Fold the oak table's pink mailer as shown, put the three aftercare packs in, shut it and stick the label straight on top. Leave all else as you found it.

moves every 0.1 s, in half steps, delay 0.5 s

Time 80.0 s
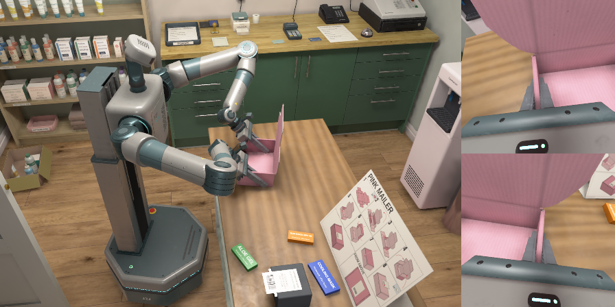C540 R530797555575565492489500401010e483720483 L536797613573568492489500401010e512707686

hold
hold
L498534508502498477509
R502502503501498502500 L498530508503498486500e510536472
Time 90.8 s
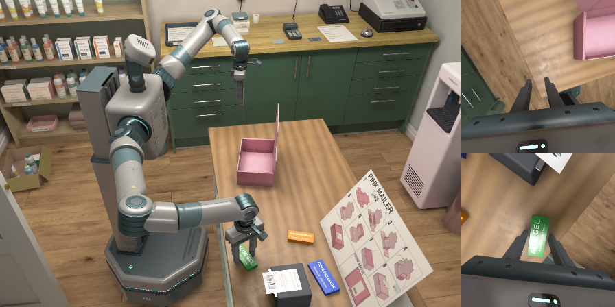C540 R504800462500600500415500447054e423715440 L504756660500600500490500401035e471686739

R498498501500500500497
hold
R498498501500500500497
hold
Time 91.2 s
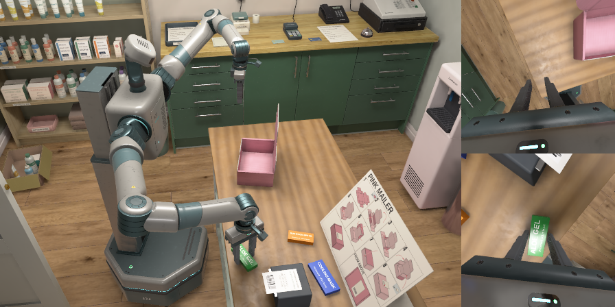C540 R504800462500600500415500447048e423715440 L504756660500600500490500401035e471686739

R498498501500500500497
hold
hold
R498472501
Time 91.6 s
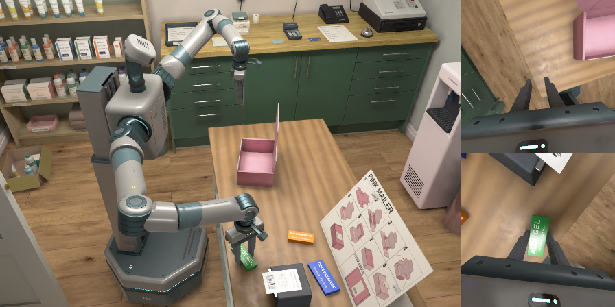C540 R504800462500600500415500447043e423715440 L504756660500600500490500401035e471686739

R498428501
R498386504499498498500
R498360511499496498500
R497360528500490500500e504452509
R495370551500482500500e513450513
R489398581501476502500e523452516
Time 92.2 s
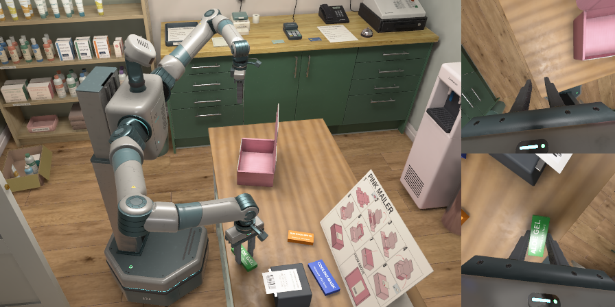C540 R504796462500600500415500447041e422715440 L504756660500600500490500401035e471686739

R481434610500474500500e524462515
R473466630500474500500e530468516
R467486639500476500500e536472519
R464494643501476502500e546472523
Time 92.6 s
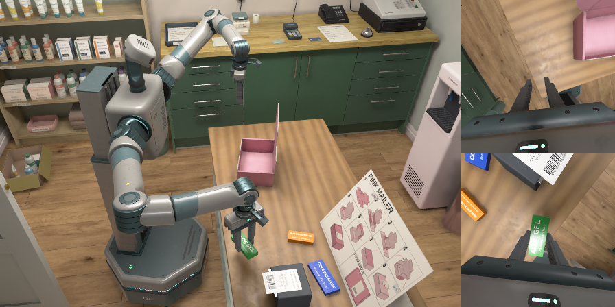C540 R504775465501600500418501443041e421708441 L504756660500600500490500401035e471686739

R465498644501476502500e554470527
R469500647501474502500e565468534
R474500646501474502500e573462543
R482500648503472501500e584460552
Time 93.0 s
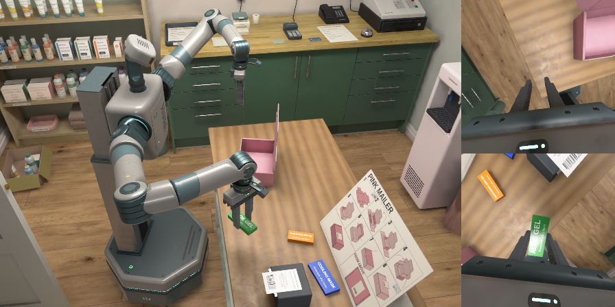C540 R501767481501600500426501433041e425702443 L504756660500600500490500401035e471686739

R492498649503470501500e594458563
R502498649503468501500e604460575
R515500648503466501500e610464588
R532500644502464499500e613470596
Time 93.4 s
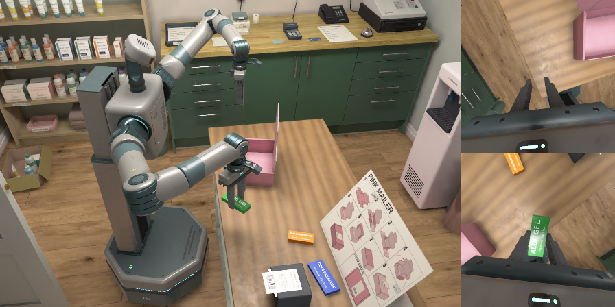C540 R496766504500600500436500424041e434697448 L504756660500600500490500401035e471686739

R548500639502462499500e613478603
R560498633502462499500e609486608
R567500628503460501500e605496613
R565512625502462499500e598506613
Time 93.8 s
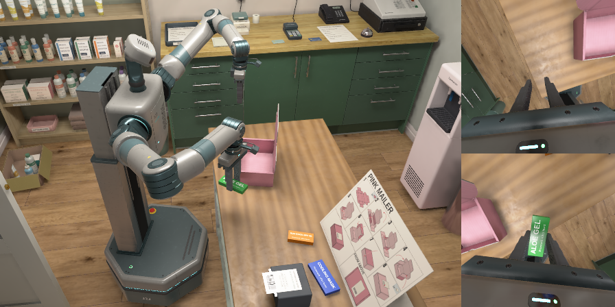C540 R495766530500600500451500413041e450690459 L504756661500600500490500401035e471686739

R557532623502462499500e591518610
R538538599502470499500
R522528562502480499500
R508512526
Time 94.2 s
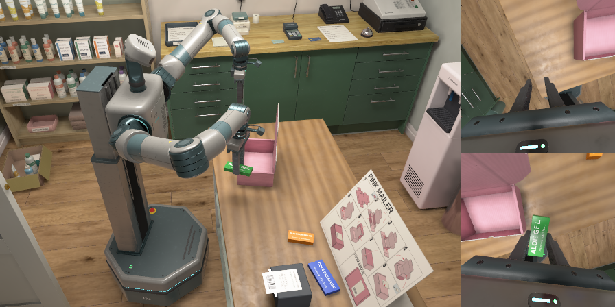C540 R504766552500600500471500404041e468686477 L504756661500600500490500401035e471686739

hold
hold
hold
hold
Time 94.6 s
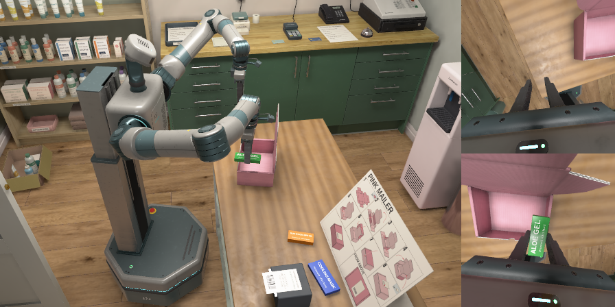C540 R512771569499600500488500401041e480689492 L504756661500600500490500401035e471686739

hold
R498498497
R497500495
hold
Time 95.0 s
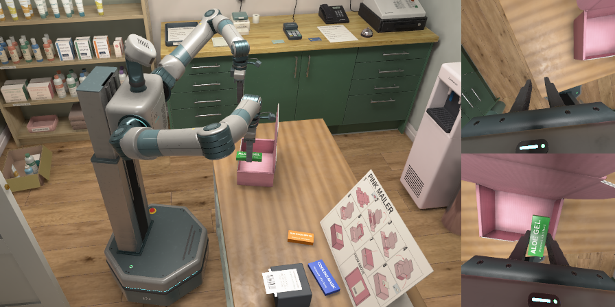C540 R512772570500600500490500400041e480689493 L504756661500600500490500401035e471686739

hold
hold
R526522492499502498500
R550548489499504498500
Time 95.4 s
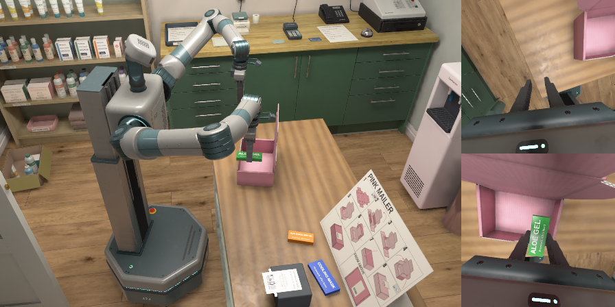C540 R512772570500600501490501400041e480689492 L504756661500600500490500401035e471686739

R552576488
R533592493
R513598494e523556506
R502594496e519554504
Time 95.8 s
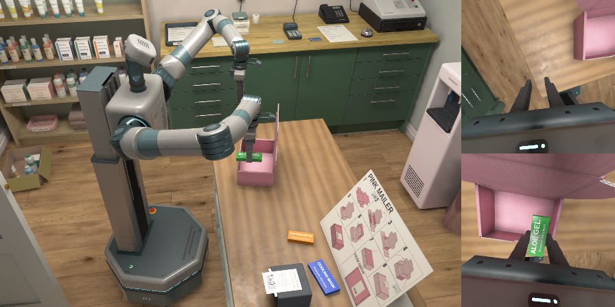C540 R514773570500600500490500401041e481690492 L504756661500600500490500401035e471686739

R498580497e516544506
R497562499
R497538499
hold
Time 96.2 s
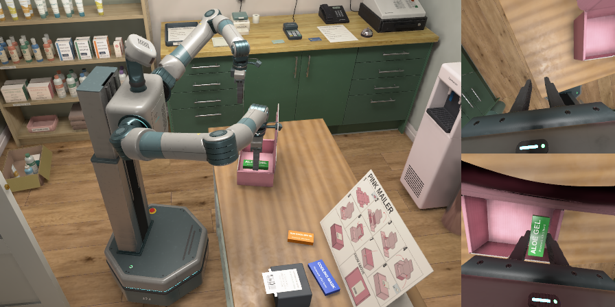C540 R520788569500600500488500401041e485699494 L504756661500600500490500401035e471686739

hold
hold
hold
R499498498500500500507
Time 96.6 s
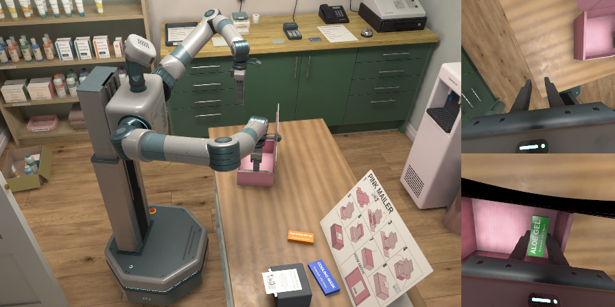C540 R520798569500600500488500401041e487705494 L504756661500600500490500401035e471686739

hold
hold
hold
R497474499
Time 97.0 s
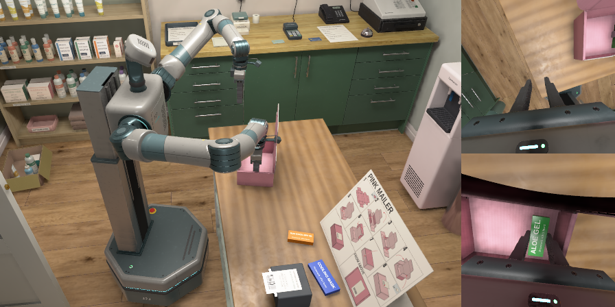C540 R520799569500600500488500401042e487705494 L504756661500600500490500401035e471686739

R496430501
R497384502
R496358505e477426501
R497360492e471426495
R501374466e465436482
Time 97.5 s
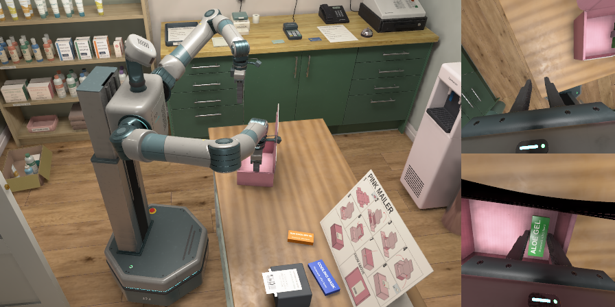C540 R520798569500600500488500401048e487705494 L504756661500600500490500401035e471686739

R497406430
R486442394
R472474370
R463490359e423514393
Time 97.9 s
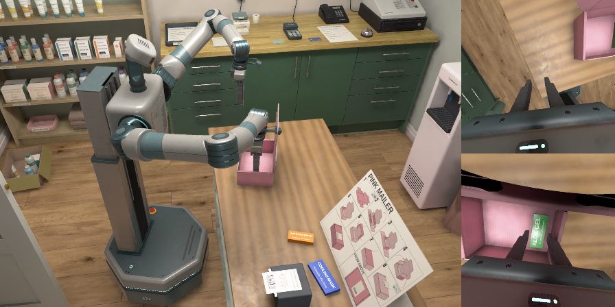C540 R520782569501600500488500401048e483694494 L504756661500600500490500401035e471686739

R461496356e414516394
R459498357e411520400
R461500356e407526405
R464500357e407530413
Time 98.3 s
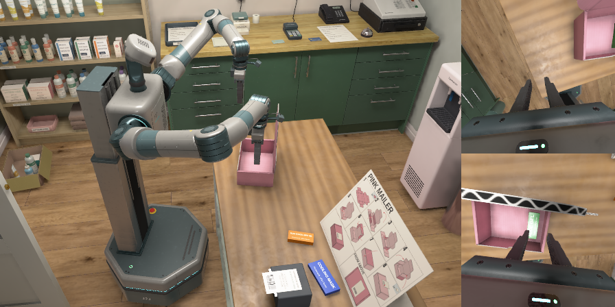C540 R519767555500600500488500401048e474690483 L504756661500600500490500401035e471686739

R482500359e419532427
R512498365e443530449
R554498386e482520480
R593498415
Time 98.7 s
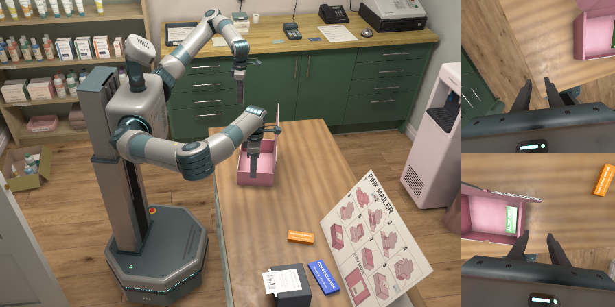C540 R513766532501600500488501401048e459693465 L504756661500600500490500401035e471687739

R623498446
R640498469
R645498477
R645498477e600508583
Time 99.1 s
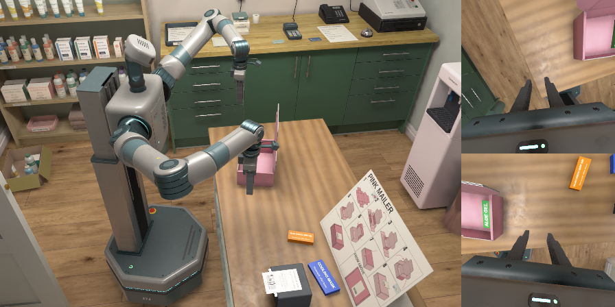C540 R512766513500600501489501401048e448697455 L504756660500600500490500401035e471687739

R631502460e588514576
R608504432498502497500e569514562
R579526413
R554560410
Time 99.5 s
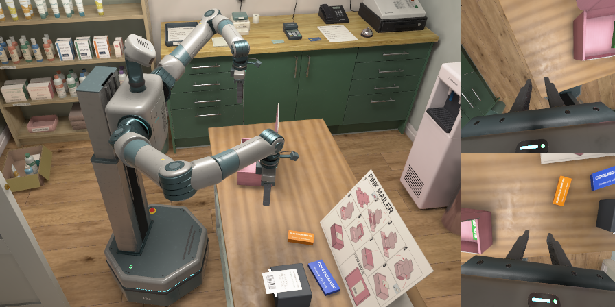C540 R531766503499600501488501401048e459699462 L504756660500600500490500401035e471686739

R531574430
R516556459
hold
R501506497
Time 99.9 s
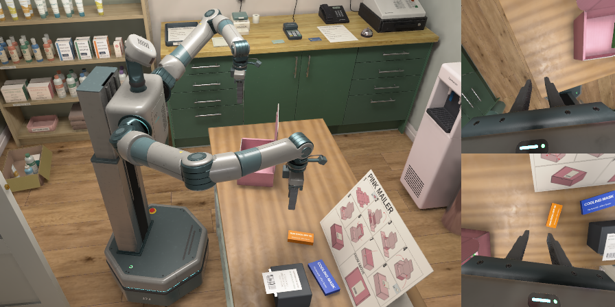C540 R552767495499600501488501401048e470701472 L504756661500600500490500401035e471686739

hold
hold
hold
hold
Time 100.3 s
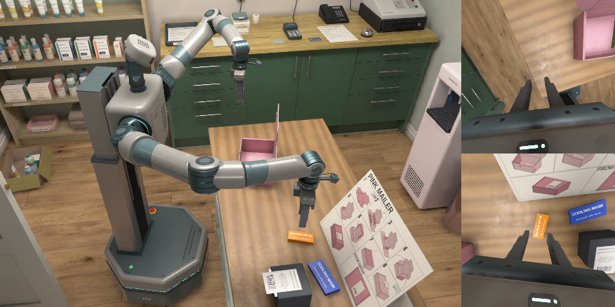C540 R557777484500600500488500401048e472707472 L504756660500600500490500401035e471686739

hold
R498496504
hold
hold
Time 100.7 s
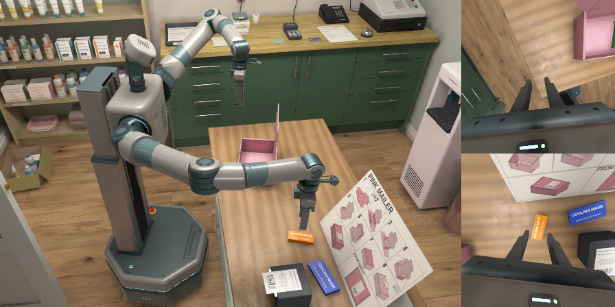C540 R557777484500600500488500401048e472707472 L504756661500600500490500401035e471686739

hold
hold
R504534495500506500512
R512570492501510502500
R513600491501512502500
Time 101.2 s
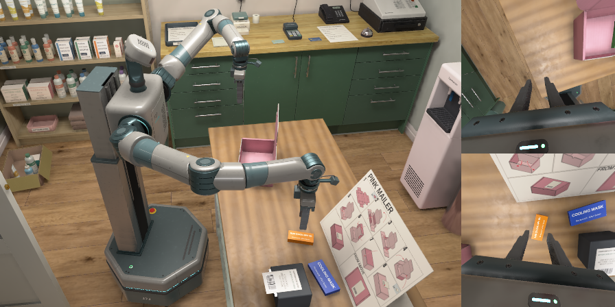C540 R558777485500600500488500401048e472707472 L504756661500600500490500401035e471686739

R512602492501510502500
R504588495
R499570498
R497542499
hold
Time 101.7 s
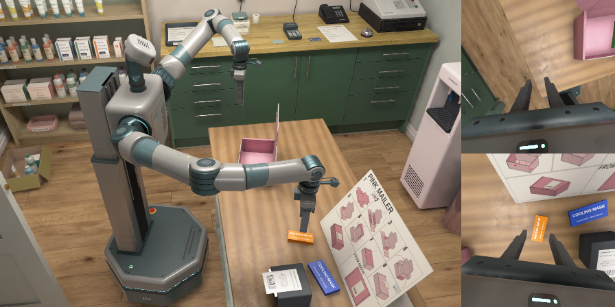C540 R559783484500600500484500401060e475712474 L504756661500600500490500401035e471686739

R498506501
hold
hold
R497498499
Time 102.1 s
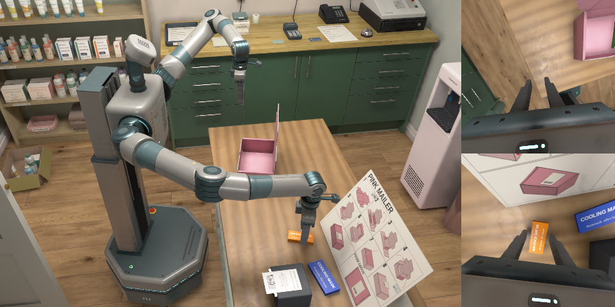C540 R560798483499600500481500402060e476719474 L504756660500600500490500401035e471686739

hold
hold
R496496498
hold
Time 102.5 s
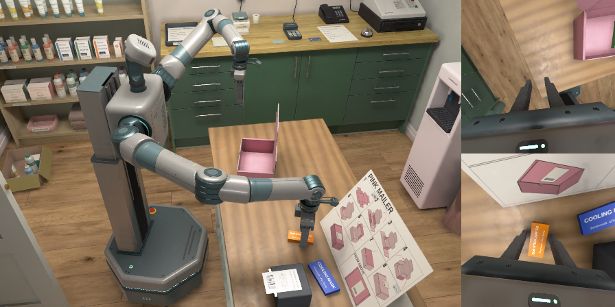C540 R560800483499600500481500402060e476719474 L504756661500600500490500401035e471686739

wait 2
R497498502500500500497
R497498502500500500496
hold
R497498499499500498497
hold
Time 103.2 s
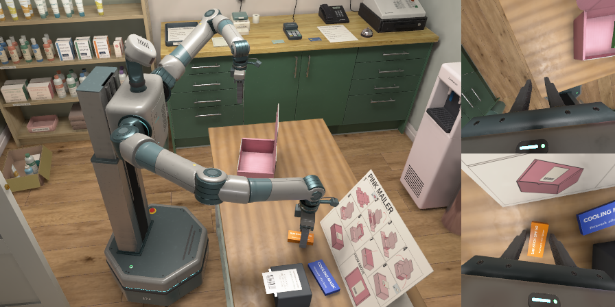C540 R560799483499600500481500402060e476719474 L504756661500600500490500401035e471686739

R497498499500500500497
hold
R498498501502500499497
hold
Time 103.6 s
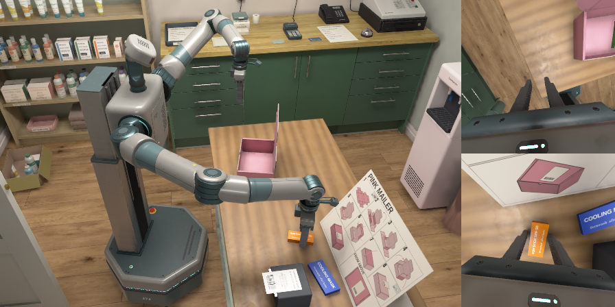C540 R560800483499600500481500402053e476719474 L504756661500600500490500401035e471686739

R497498499500500500497
R497498499500500500500
R497498499500500500497
hold
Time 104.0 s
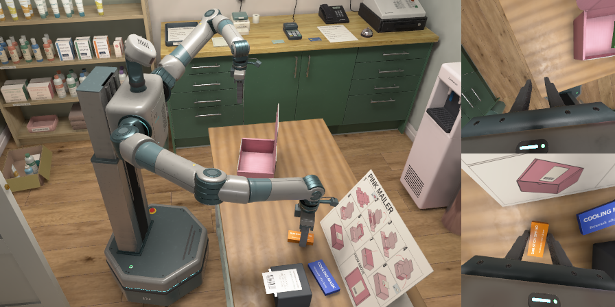C540 R560800483500600500481500402047e476719474 L504756661500600500490500401035e471686739

R498498501500500500497
hold
hold
R498490501
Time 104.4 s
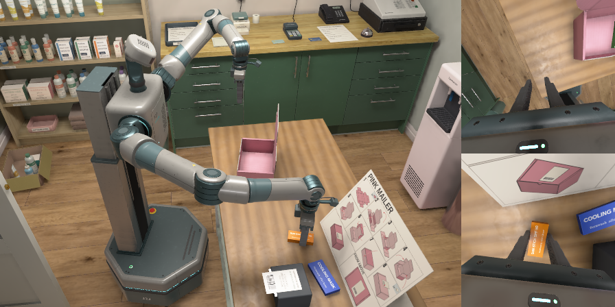C540 R560799483500600501481501402042e475719473 L504756661500600500490500401035e471686739

R497452499
R497406502e501452509
R494368506e498430511
R490354514
R485362536500498500500
R477380560
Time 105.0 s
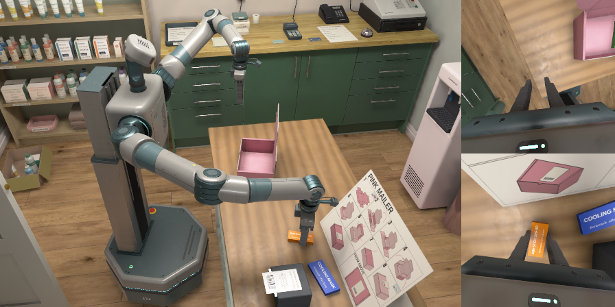C540 R560798483500600501481500402041e475719473 L504756660500600500490500401035e471686739

R459418584500496500500
R435452595500496500500
R404480580500496500500
R377492557501496502500
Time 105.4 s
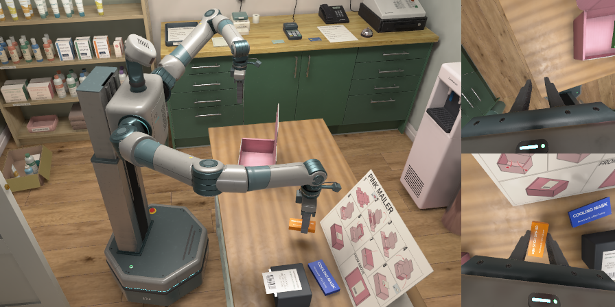C540 R559777485500600500481500402041e474707474 L504756661500600500490500401035e471686739

R358498535e418488429
R352500525e411492429
R351500524501498502500e412494435
R353500531e421500444
